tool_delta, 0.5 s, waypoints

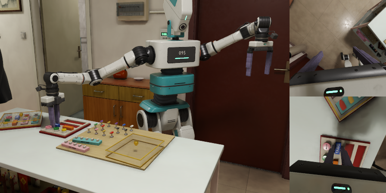R -490 508 1358, 0 100 0, 42 0 91, 24. L 605 225 1388, 0 100 0, -90 0 -44, 128. Base. Camera 538, 0 25 97, 100 0 0

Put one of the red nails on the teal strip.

R498500479500500500504
